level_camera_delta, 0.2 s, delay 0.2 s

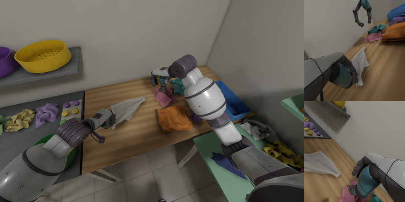R 37 515 531, -6 100 8, -62 -10 78, 35, tips 21 30 153, 30 86 155, 6 86 154. L -241 623 328, 2 99 15, -22 16 -96, 0, tips 24 -57 152, 30 -75 153, 8 -66 156. Base. Head -7 51. Camera 695, 0 78 63, 100 0 0

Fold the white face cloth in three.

R480508484499500499501t500500500i500500500m500500500 L494494503499503500500t501470485i499517493m499515492 B500500500
